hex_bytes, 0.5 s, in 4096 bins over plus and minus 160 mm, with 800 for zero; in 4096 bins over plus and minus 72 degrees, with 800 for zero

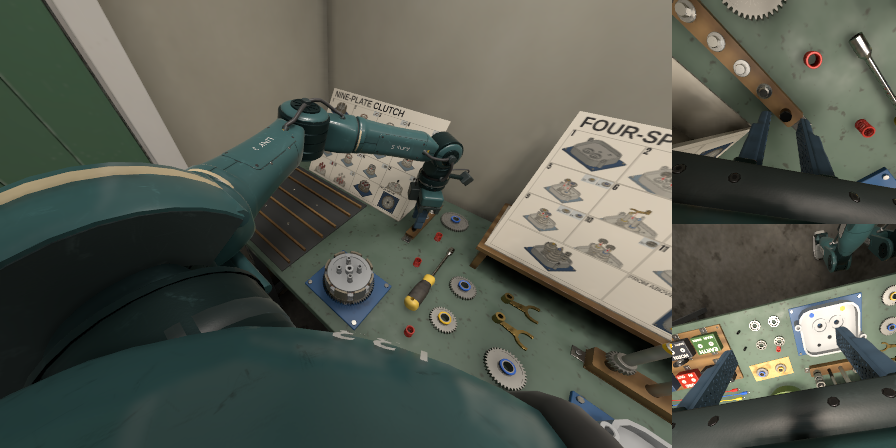R 438 144 -279, 0 100 0, -72 0 69, 110. L 229 445 445, 0 100 0, -15 0 -99, 30. Base. Head 44 46. Camera 496, 0 72 69, 100 0 0

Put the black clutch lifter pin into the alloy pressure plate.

8008008008008008000007ED81A8F5800800800C37800800800800800
